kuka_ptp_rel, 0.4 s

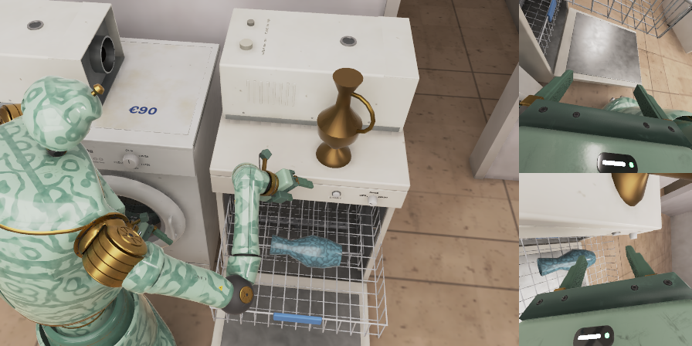R joints 52 29 -40 109 152 107 -53, 641 -226 329, 74 -19 -65, 53 -43 73, 70. L joints -10 20 -37 99 -145 26 -45, 284 22 23, 40 -68 -61, -78 -61 17, 110. Torso joints 215. Camera 17 -806 1420, 41 49 -77, 78 -63 1

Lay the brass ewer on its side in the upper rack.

R: PTP_REL {A1 5.90, A2 -7.42, A3 7.46, A4 -4.56, A5 -2.98, A6 6.52, A7 3.64}
L: PTP_REL {A1 -0.01, A2 -0.02, A3 0.01, A4 0.01, A5 -0.05, A6 0.03, A7 0.01}
